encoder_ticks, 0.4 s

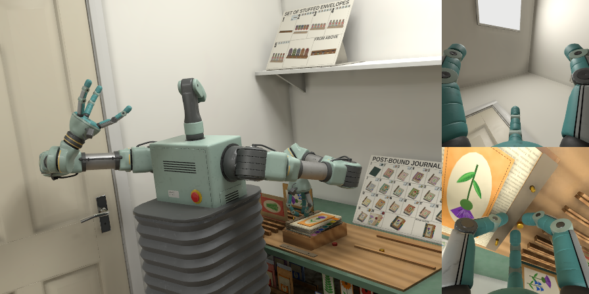R joints 71 30 -76 109 -148 123 137, 457 -118 105, 2 -1 -100, 24 97 0, 24, tips 0 -21 146, 17 10 145, -17 10 145. L joints 83 142 82 106 -82 86 -95, -262 79 680, 53 -39 75, 43 -64 -64, 142, tips 0 82 147, 71 -41 147, -71 -41 147. Torso joints 403. Base. Camera -1237 -1199 756, 74 64 -17, 64 -76 -11
2853,2394,1183,3291,359,3446,3602,24,0,-21,146,17,10,145,-17,10,145,2989,3668,2987,3249,1116,3025,970,142,0,82,147,71,-41,147,-71,-41,147,403,0,0,2048

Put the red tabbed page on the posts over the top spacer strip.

2860,2393,1184,3292,362,3452,3602,32,0,-24,147,21,12,146,-21,12,146,2989,3668,2987,3249,1116,3025,970,142,0,82,147,71,-41,147,-71,-41,147,403,0,0,2048
